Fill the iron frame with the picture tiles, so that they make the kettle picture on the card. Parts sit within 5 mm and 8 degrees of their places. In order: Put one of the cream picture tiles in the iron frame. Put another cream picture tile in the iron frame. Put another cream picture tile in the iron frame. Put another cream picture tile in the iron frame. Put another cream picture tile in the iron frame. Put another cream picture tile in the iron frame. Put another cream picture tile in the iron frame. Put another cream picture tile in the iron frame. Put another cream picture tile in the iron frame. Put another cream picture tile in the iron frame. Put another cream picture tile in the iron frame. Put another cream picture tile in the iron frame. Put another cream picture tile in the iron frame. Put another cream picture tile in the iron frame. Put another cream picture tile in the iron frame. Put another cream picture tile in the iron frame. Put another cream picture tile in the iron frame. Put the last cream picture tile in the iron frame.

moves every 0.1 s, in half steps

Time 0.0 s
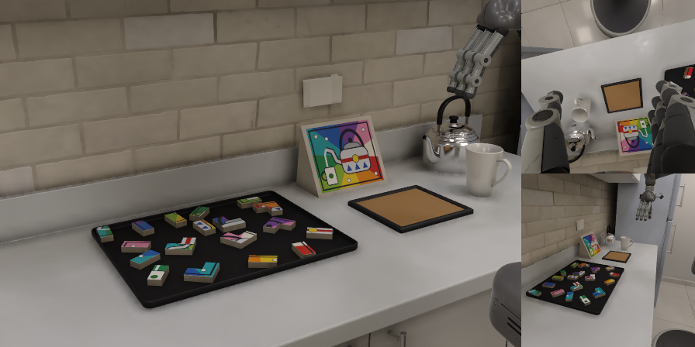C520 R620564551500600500403500475152t500408676i530590678m500590678r470590678e623487453

hold
Ri500503499r500503499
Ri500513494r500513494
Ri500520490r500520490
Ri500528482r500528482
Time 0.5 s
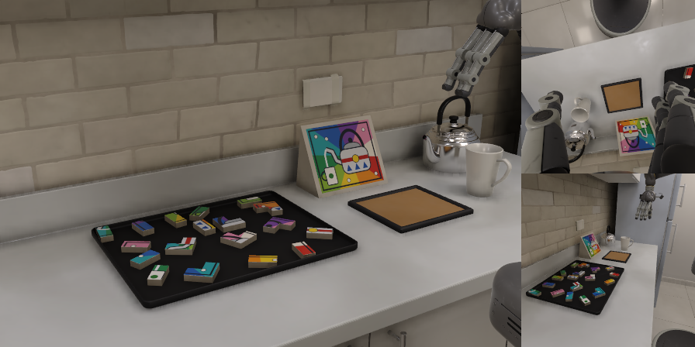C520 R620564551500600500403500475152t500408676i530601674m500590678r470601674e623487453

Ri500522485r500522485
Ri500515489r500515489
Ri500508494r500508494
hold
Rt500501500m500499500
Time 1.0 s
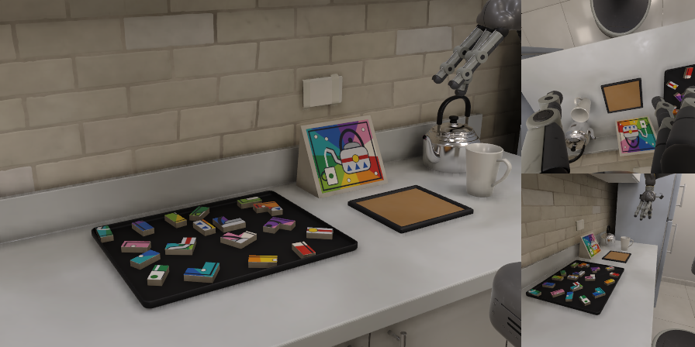C520 R620564551500600500403500475152t500407676i530624657m500590678r470624657e623487453

R496500495t500509500m500491500
R490500490t500512500m500488500
R479500481t500511500m500489500
R466498471t500509499m500490499
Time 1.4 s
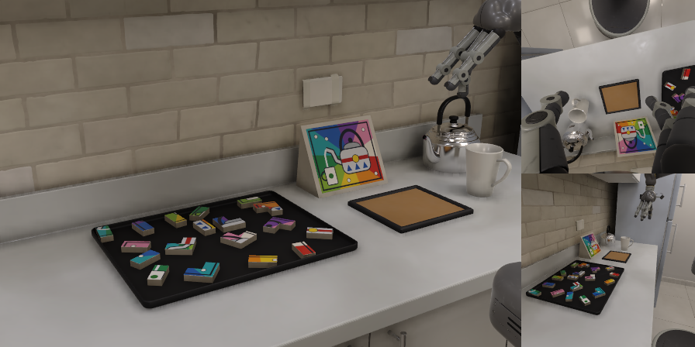C520 R616564548500600500403500475135t500419676i530625657m500577679r470625657e623487451

R451498457t500508499m500489499
R438500447t500507500m500489500
R426500446t500507500m500488500
R419500450t500507500m500488500
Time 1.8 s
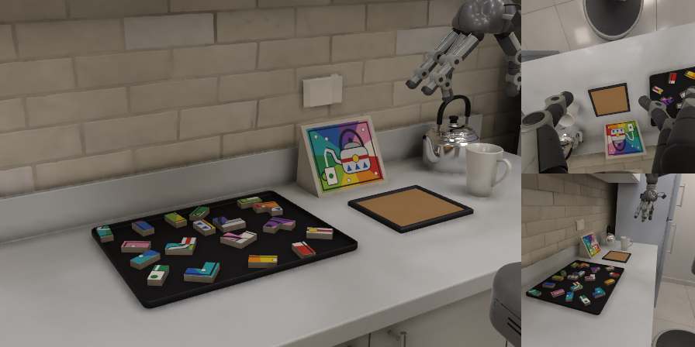C520 R602564537500600500403500475113t500427676i530625657m500564678r470625657e624485442

R411500456t500508500m500488500
R406500465t500508500m500488500
R399506476t500508500m500488499
R393518488t500509499m500488494
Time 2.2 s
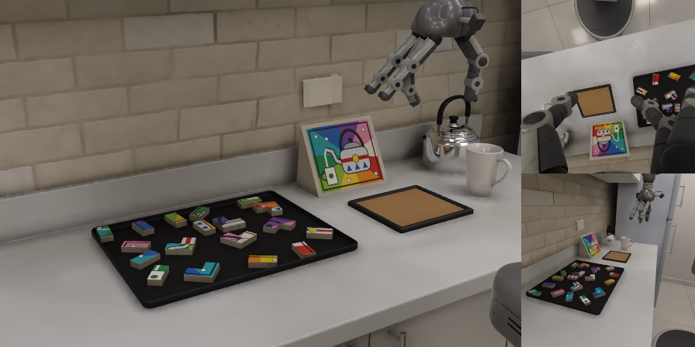C520 R580565530501600500403501475090t500436676i530625657m500549677r470625657e622485440

R388536500498494501500t500509500m500488489
R381554511498488501500t500510500m500487484
R374572521497476502500t500510500m500489487
R368582531497462502500t500510499m500489492
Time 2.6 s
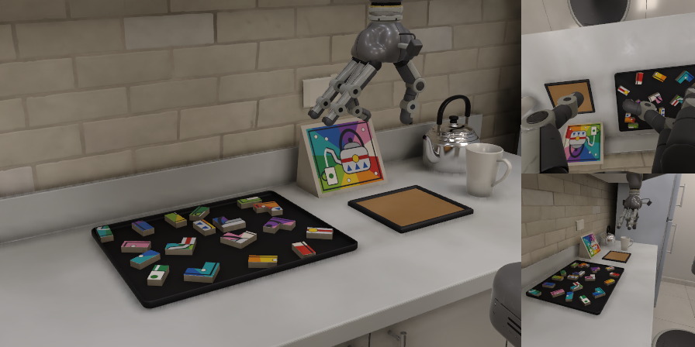C520 R553578533501600498407500462064t500446676i530625657m500533661r470625657e611488453

R372590538496452501500t500511493m500490498
R380592539494444502500t500512488m500495500
R398590535494444502500t500512484m500495500
R421584530497452502500t500512487
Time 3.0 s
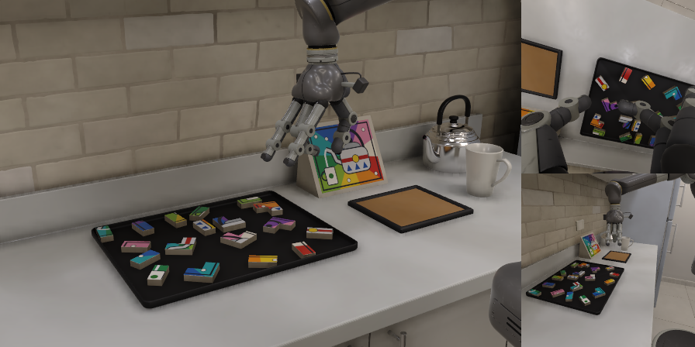C520 R528598540504600493429498429041t500462663i530625657m500525660r470625657e594502474

R446572522500464503500t500510492
R464556516500476503500t500507497
R480536511501486502500t500506500
R492518506501494502500t500505501
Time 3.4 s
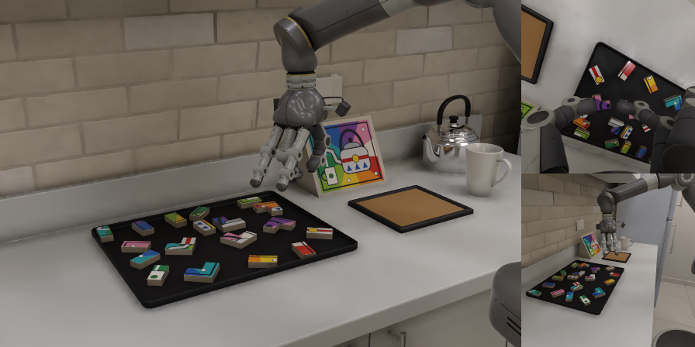C520 R521608543504600493442497419030t500470657i530625657m500524660r470625657e586510482

R498506501t500504500m500499499
Rt500506498i500497502m500493497r500497502
Rt500501499i500499500m500497499r500499500
R500500500t500504498i500496504m500493497r500496504
